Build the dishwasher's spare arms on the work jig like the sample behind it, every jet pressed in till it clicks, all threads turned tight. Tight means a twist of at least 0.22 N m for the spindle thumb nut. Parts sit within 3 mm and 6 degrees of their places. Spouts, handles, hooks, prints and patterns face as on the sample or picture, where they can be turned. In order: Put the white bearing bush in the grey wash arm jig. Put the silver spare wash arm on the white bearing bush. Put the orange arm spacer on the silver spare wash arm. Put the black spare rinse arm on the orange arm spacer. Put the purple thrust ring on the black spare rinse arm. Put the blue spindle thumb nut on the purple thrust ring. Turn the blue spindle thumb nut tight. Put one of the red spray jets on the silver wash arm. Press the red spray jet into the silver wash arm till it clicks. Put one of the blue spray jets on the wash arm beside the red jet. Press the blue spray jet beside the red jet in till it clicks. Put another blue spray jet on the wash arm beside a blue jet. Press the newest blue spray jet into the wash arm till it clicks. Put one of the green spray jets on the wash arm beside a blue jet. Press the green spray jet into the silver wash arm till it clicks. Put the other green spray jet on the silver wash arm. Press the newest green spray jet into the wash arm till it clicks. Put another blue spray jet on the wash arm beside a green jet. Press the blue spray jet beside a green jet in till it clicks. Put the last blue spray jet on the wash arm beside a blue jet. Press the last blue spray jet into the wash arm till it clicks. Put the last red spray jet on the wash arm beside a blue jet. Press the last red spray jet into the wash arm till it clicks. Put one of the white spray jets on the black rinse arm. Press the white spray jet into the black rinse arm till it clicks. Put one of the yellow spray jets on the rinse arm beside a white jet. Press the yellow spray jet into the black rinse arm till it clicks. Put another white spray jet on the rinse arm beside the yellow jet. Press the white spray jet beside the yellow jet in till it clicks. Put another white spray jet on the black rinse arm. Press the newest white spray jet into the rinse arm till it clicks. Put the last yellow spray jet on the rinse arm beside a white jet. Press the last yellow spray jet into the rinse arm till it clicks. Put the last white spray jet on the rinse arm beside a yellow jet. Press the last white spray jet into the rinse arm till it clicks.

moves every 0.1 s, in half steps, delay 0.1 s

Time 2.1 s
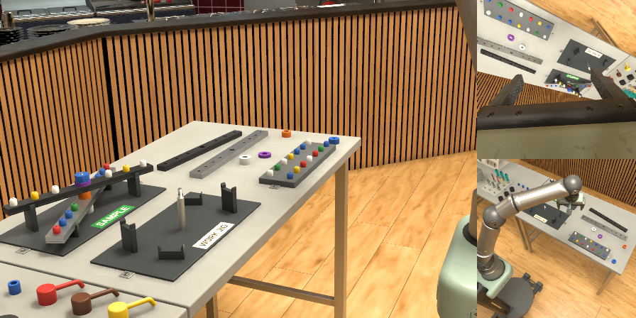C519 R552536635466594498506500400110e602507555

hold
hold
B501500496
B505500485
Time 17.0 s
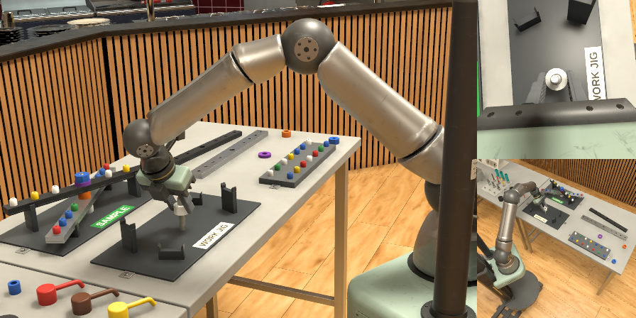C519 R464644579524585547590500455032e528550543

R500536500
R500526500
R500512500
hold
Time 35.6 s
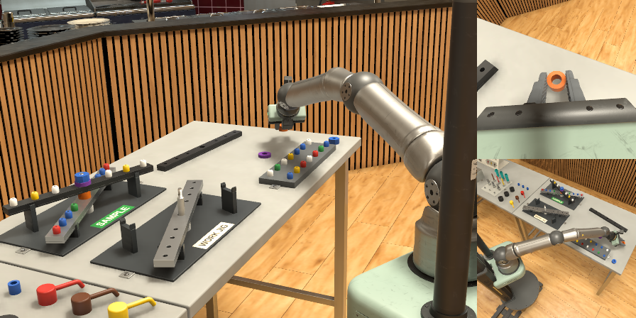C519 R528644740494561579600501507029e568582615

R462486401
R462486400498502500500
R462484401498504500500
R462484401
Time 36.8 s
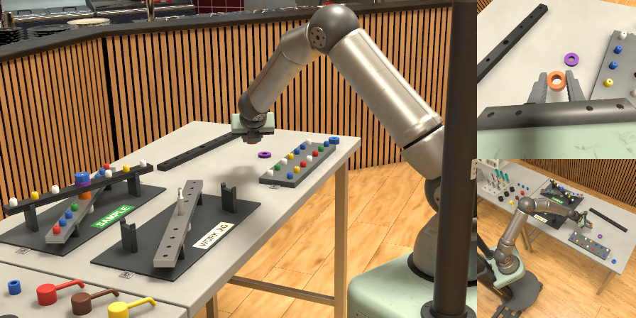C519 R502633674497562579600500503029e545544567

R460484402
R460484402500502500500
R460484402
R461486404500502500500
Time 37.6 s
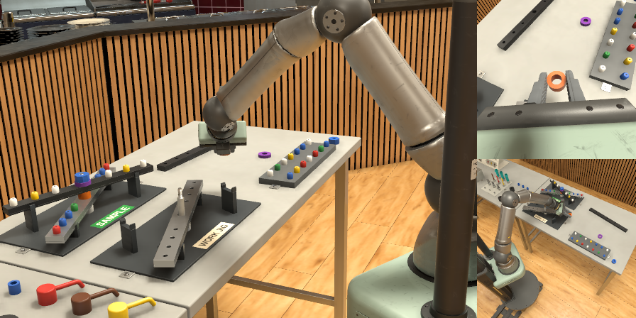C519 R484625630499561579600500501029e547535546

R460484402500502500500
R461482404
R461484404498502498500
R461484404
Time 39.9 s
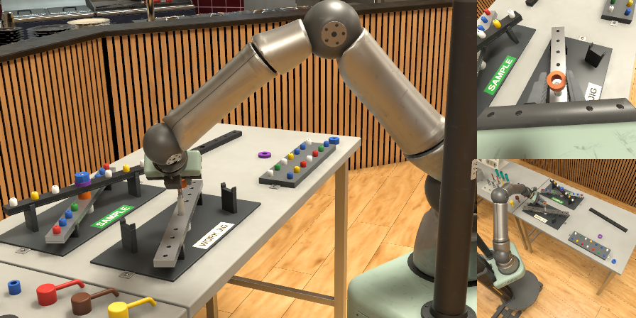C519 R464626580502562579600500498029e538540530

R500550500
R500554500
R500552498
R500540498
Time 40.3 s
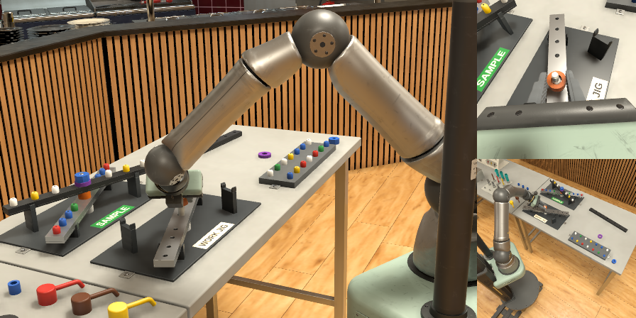C519 R464638579502562579600500498029e533544529

R500528500
hold
R500504500
hold
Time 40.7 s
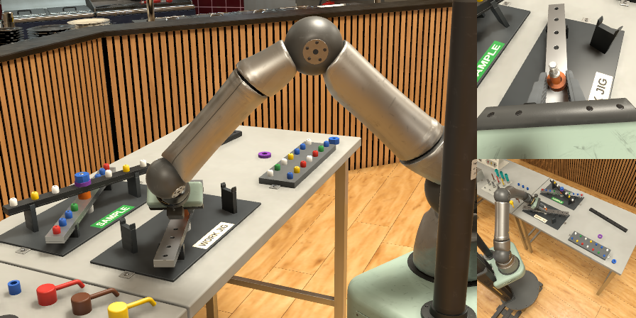C519 R464641579501562579600500498029e531546529

hold
R500502500500500500513
hold
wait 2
R500492500
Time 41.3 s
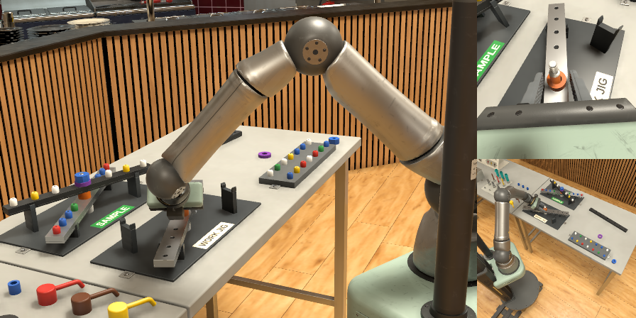C519 R464641579501562579600500498042e531546529

R500478500
R499460504
R498446513500498500500
R496448540500494500460
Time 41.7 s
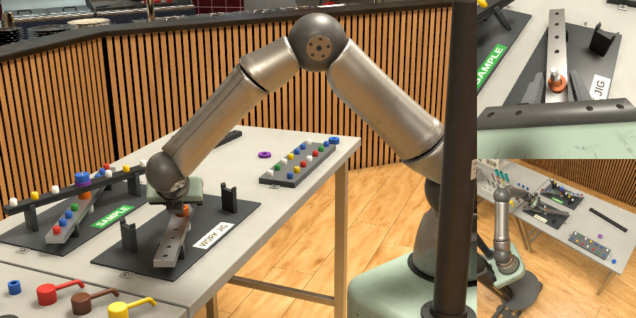C519 R463635580501562579600500498042e535542530

R492464575502490500460
R489484598502486500473
R488498604502484500500
R488504604502484502500
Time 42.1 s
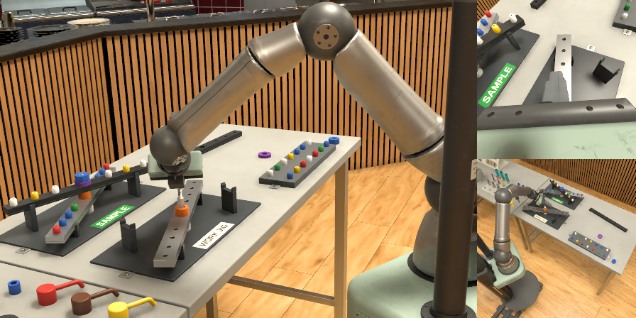C519 R462628597495561579600500507000e537541537

R488506604502484502500
R488504604502484500500
R488504604502484500500
R488506604502484502500
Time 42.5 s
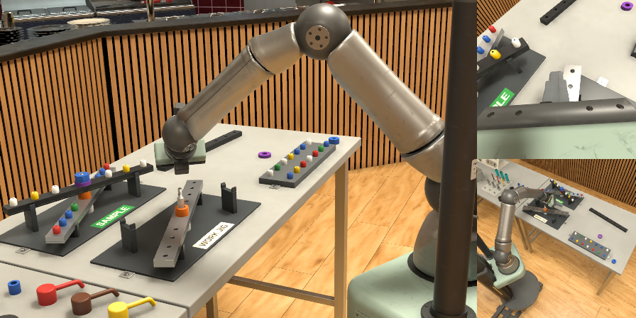C519 R459630624484560579598499520000e536543547

R488506604502484502500
R488506604502484502500
R488504604502484502500
R486504605500484502500
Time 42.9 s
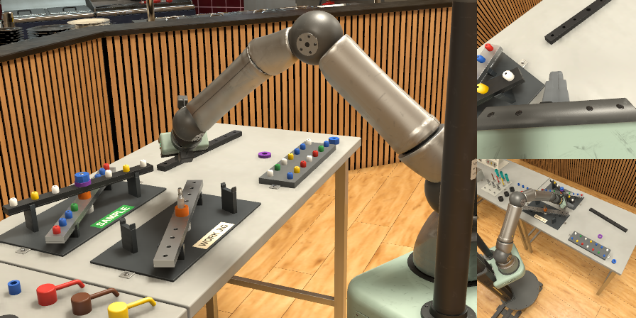C519 R457631644476558577595500530000e534548559

R486506605500484502500
R488504604502484502500
R486504603502482502500
R486506603502482502500
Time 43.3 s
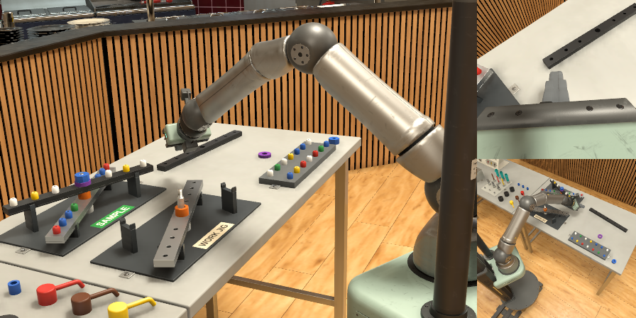C519 R453632670465557574590500543000e535557575

R486506603502484502500
R487510598500486502500
R489520590500486502500
R493532567502490502500
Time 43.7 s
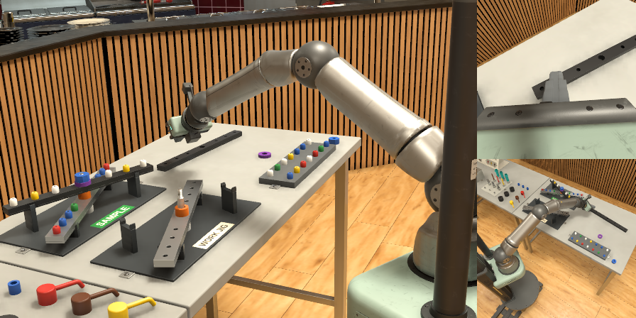C519 R451634690457557570585500552000e541572595

R495540536500494502500
R494534511
R499516504
hold
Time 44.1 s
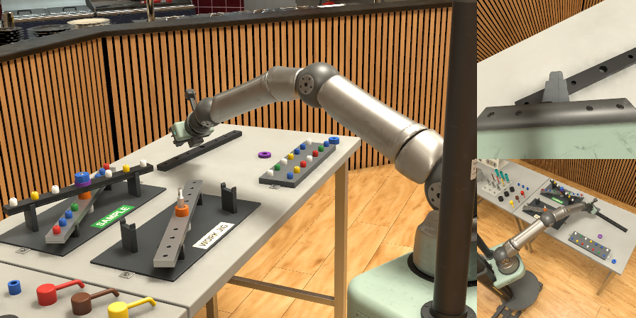C519 R451641697454556569583500555000e541580599

hold
hold
hold
R489504516
R478510531
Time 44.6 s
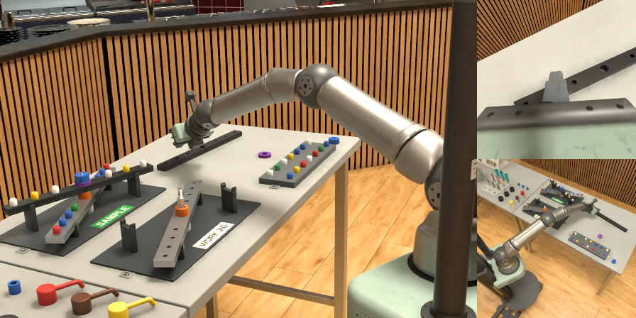C519 R449641698454556569583500556000e541582600

R480526533500500500500
R486532523
R493536516
R497532505
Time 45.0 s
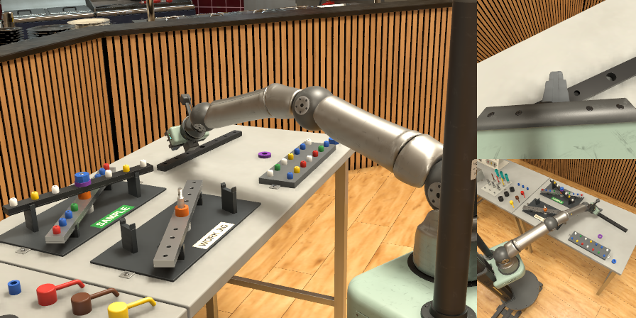C519 R446648704454556569583500556000e539597603

R500518500
R502506498
R514500489497500496500
R527498480493500495500
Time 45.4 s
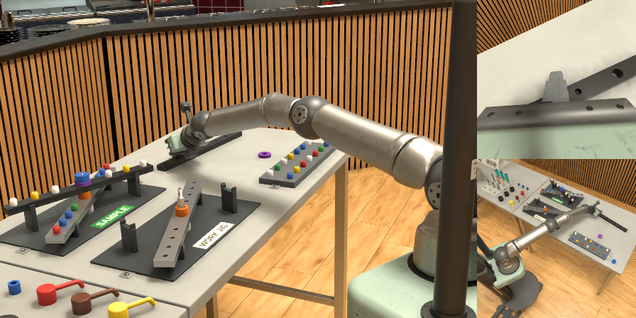C519 R447650702454557568583500556000e539595603

R538500476491500494500
R542502473489500494500
R541502471488500492500
R542502473490500492500
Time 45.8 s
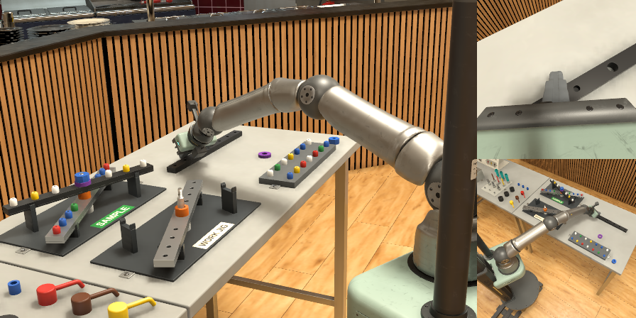C519 R456650697457564564583500555000e545582603

R539502472491500494500
R541502471489500494500
R541500471488500492500
R539500472488500492500
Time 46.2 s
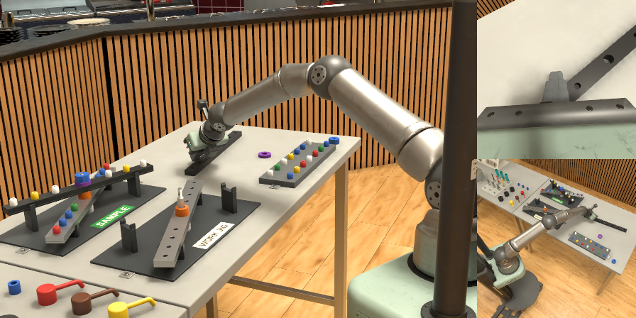C519 R465650691461571559583500555000e552573603

R536502475491500494500
R533502479493500493500
R518502488495500495500
hold
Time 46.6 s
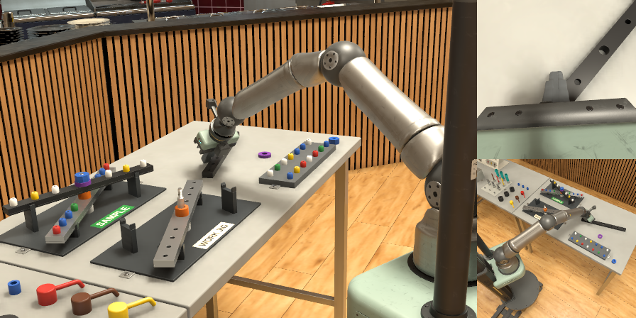C519 R472651686464576554583499556000e556568602

hold
R500500500
hold
hold
R496488503
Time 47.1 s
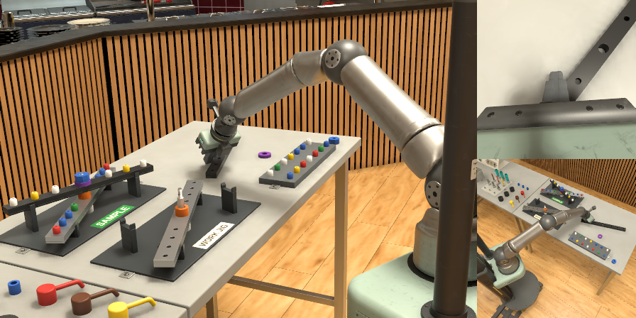C519 R472651686464576554583500555000e556568602

R493476505
R496466503
R498464502500502500540
R504474511500510502540
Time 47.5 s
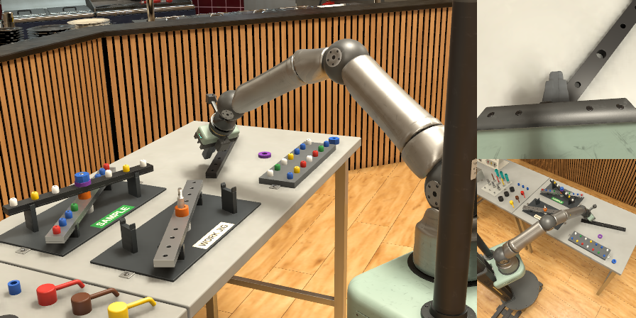C519 R471644687465576554584499555006e557566602

R511490522500520502540
R516496527500528500515
R516494531502532500500
R517494535502534500500
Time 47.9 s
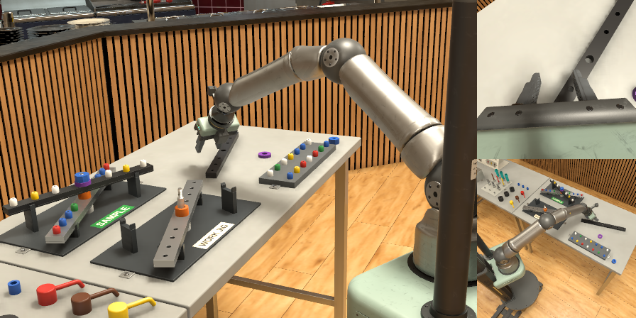C519 R473642692473576560591500541052e552568600

R519492535502534500500
R519494533502534502500
R517492533502534502500
R519494533502534500500
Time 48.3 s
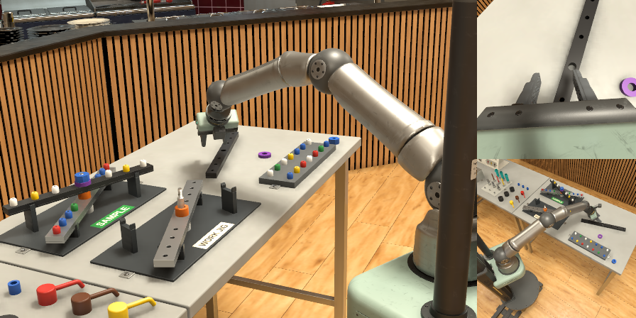C519 R478640700492575566599501512052e546575600

R518496531502532500500
R512506520502522500500
R508518511500512500500
R503514505500506500500
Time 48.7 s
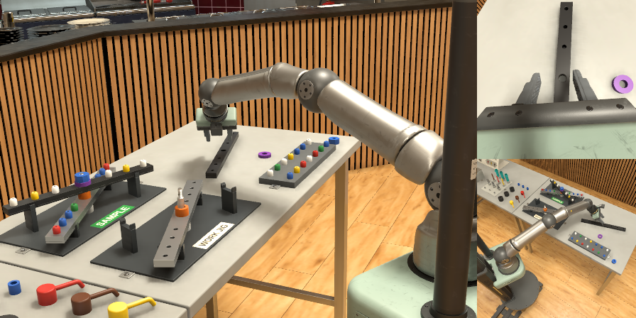C519 R481641705503574567600500495052e541585601

hold
hold
hold
R504504501500506500500
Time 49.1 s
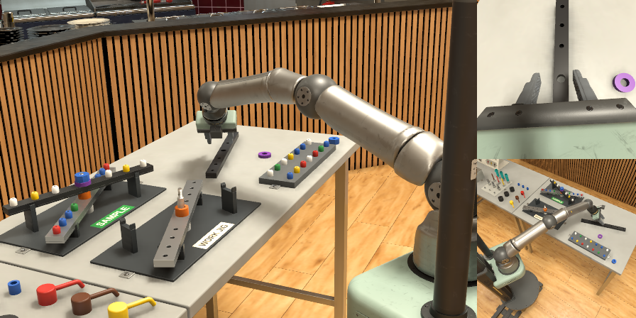C519 R481642705504574567600500494052e541586601

R508512500500512500500
R508526500500512500500
R506532501500510500500
R504534501
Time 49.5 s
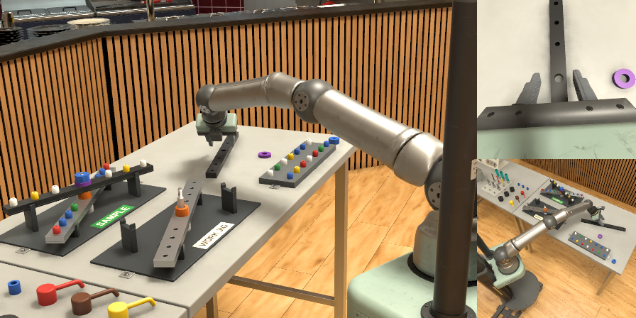C519 R483647705510574566599500485052e539591602

R502532500
R500520500
hold
R500500500
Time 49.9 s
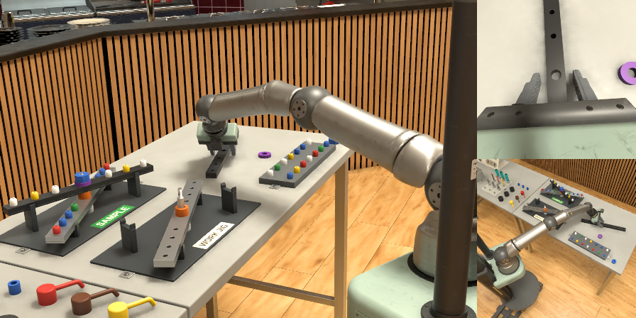C519 R483652705510574566599500485052e538593602

R502498500500500500460
R500500500500500500460
R500500500500500500466
hold
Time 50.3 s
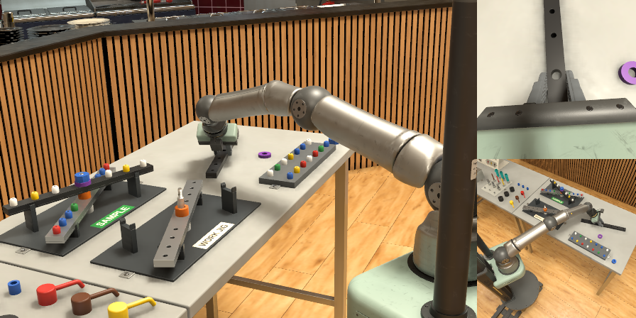C519 R483652705510574566599500485030e538593602

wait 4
R500490500
R500476500
R499456494
R496444482500502500500
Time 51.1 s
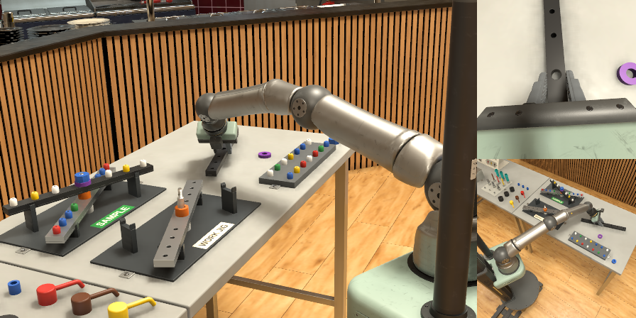C519 R483647705510574566599500485030e539590601

R493442453500508500500
R489452423500514498500
R485464405502516498500
R484478399500516500500
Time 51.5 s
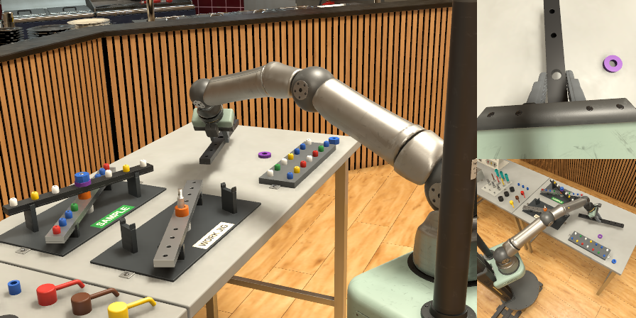C519 R481637693515574565597500478030e537575593

R486482397500516500500
R486482397500516500500
R486482397498516500500e491460455
R484482397498516498500e491468457
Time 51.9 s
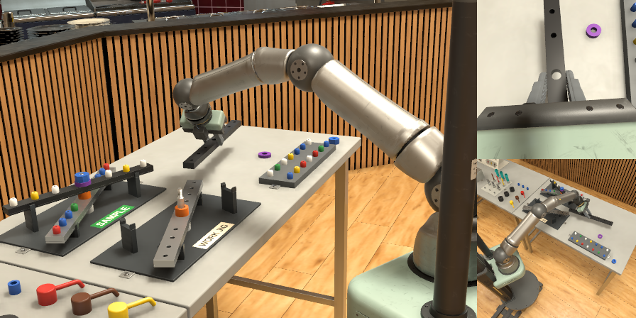C519 R478633670522574563594501466030e535563581

R483482395500516498500e487474456
R483484393500516500500
R483484395500518500500
R483484395498518500500
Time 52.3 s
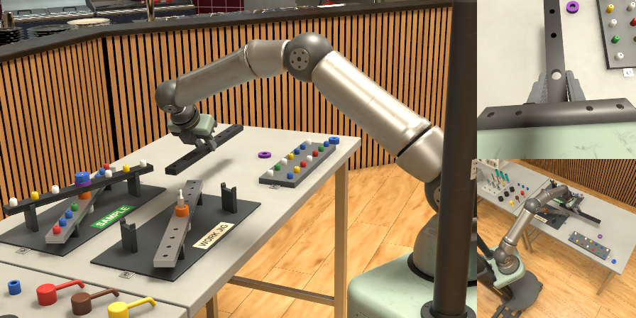C519 R474628644531574560588500453030e533557571

R481484396498516500500
R484482397500516500500
R484482397500516498500
R484482397500516498500
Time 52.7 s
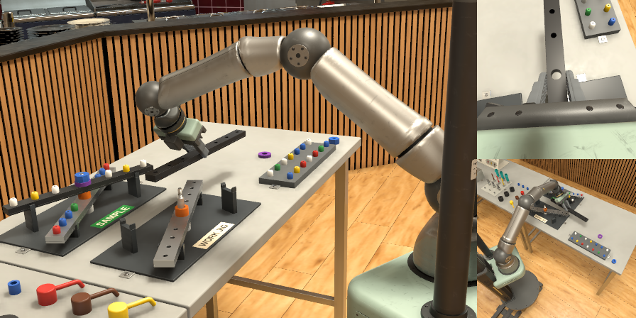C519 R470624621538574555582500443030e530555561

R483482395500516500500
R483482395500516500500
R484482397500516500500
R484484397500516500500
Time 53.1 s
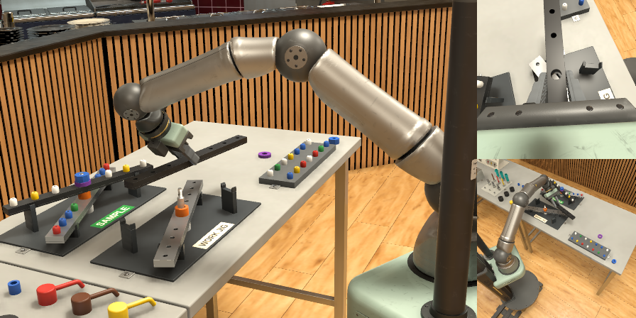C519 R466620597545574550574501433030e526555552

R484490401500516500500
R486498409498514498500
R490516439498510498500
R496532470
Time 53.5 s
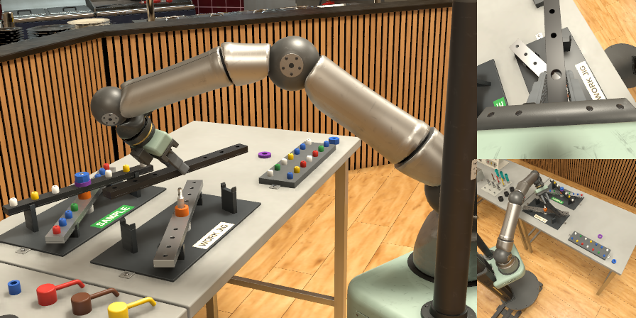C519 R463620578550574545567500426030e522558545

R498524492
R500506498
hold
hold
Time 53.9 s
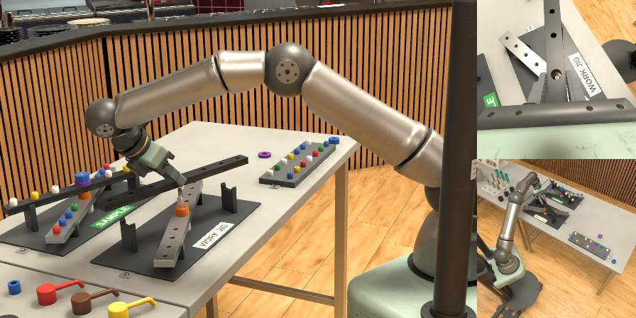C519 R463623577550574544567500425030e521559545

R500504502505500505500
R500508502510500508500
R500518500509500506500
R500532500
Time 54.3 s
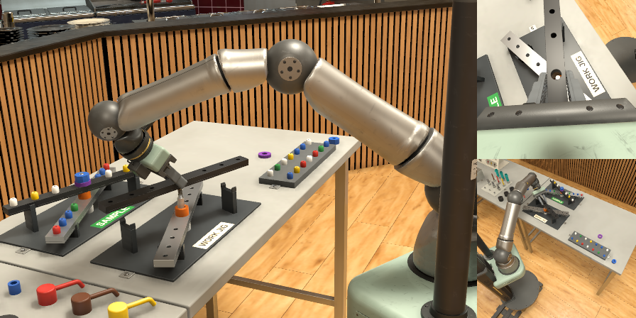C519 R463627577547574548566507426030e522557544

R500544500
R500548500
R500540500
R500530502
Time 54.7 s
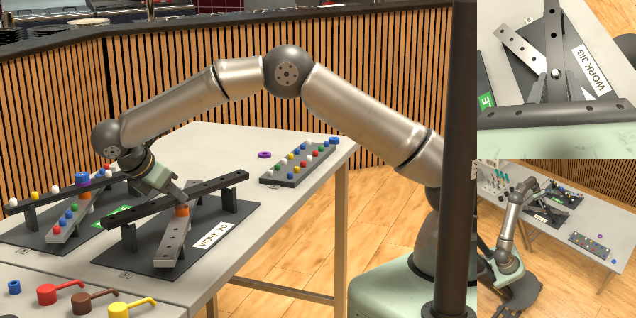C519 R463636577547574548566506425030e520560544

R500514500500500502500
R498504500
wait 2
R498504500500500500512
hold
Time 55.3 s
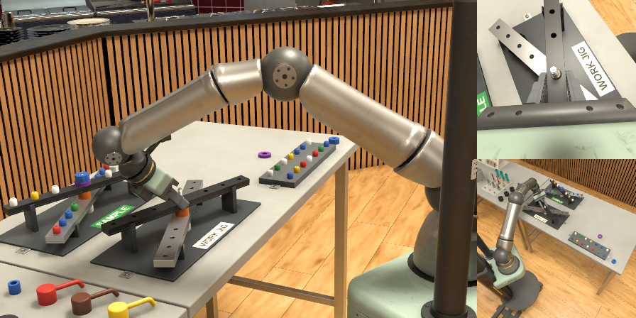C519 R463637577547574548566507425030e520561544

hold
R500498500500500502500
R500492500
R500478500
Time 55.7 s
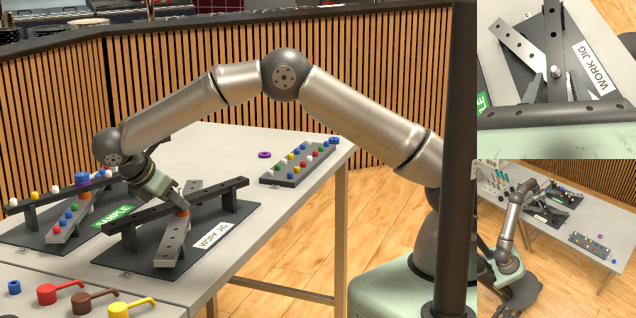C519 R463637577547574549566507425042e520560544

R503460505
R507446513498498500500
R516452538496496503520
R528474570495494505500
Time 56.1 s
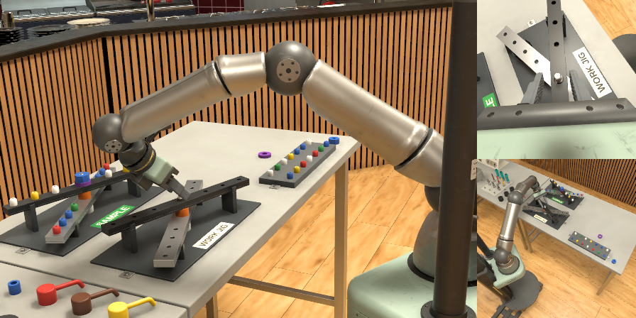C519 R464628580545575548567507426042e524555546

R534496591491492506500
R537508597491490506500
R537514597491490508500
R539516596491490508500
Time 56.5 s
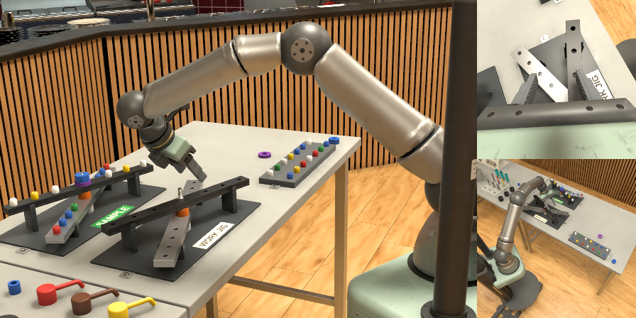C519 R472627600539580546571506430062e533549555

R539518596491492506500
R537518597491492506500
R537516597491490506500
R539514596491490506500
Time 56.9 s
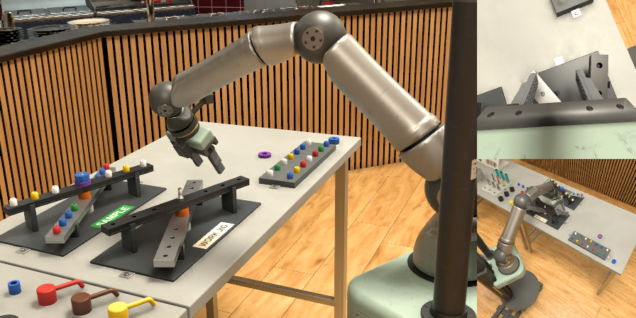C519 R480631621532585543576504435062e540547566

R539516596491492506500
R537516595491492506500
R537516595491490506500
R537516595491490506500
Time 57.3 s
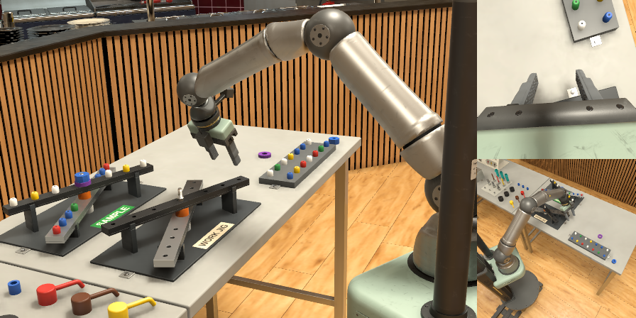C519 R490635645525589538581503441062e546549577

R539516596491492506500
R539516596491492506500
R539516596491490506500
R539516596491490504500
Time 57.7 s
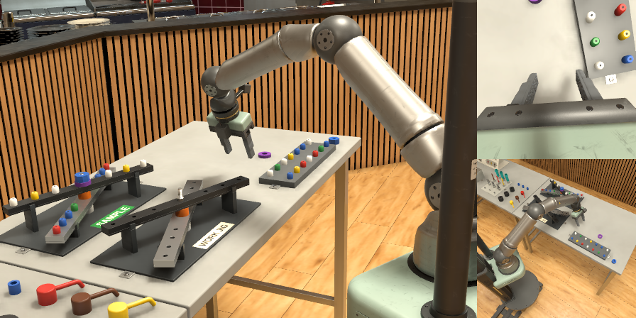C519 R499639667518593532584502446062e552555590

R539516594491492504500
R539518594491492506500
R539516594491492504500
R537516597491492504500
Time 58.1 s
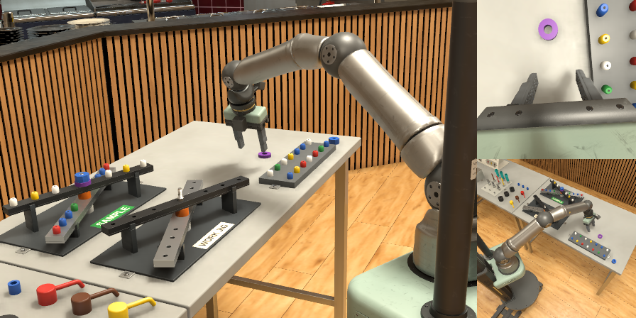C519 R507642685514595527587501451062e556570603

R532520579491492504500
R525526552
R509522527498498502500
R502510510
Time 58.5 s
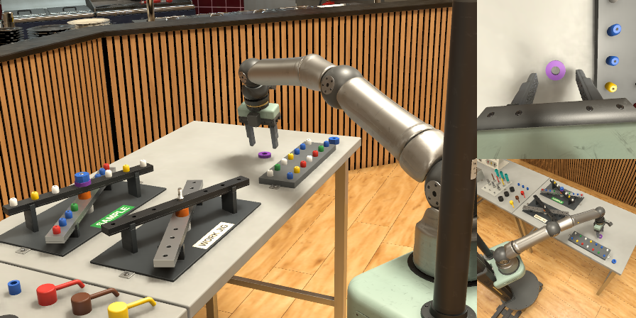C519 R513647700511597522589500455062e556587611

hold
R500498500502500500500
hold
hold
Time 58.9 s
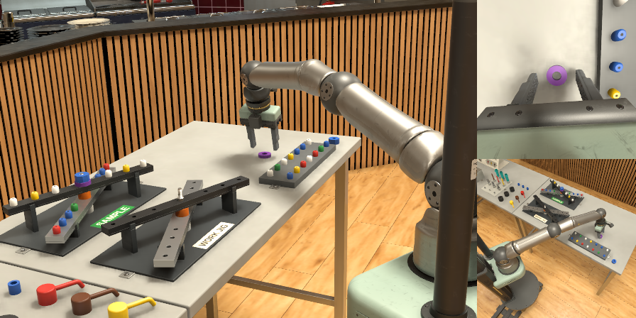C519 R514647701510597522590500455062e556587611

R498508498
R498518498
R498520500
R500518500
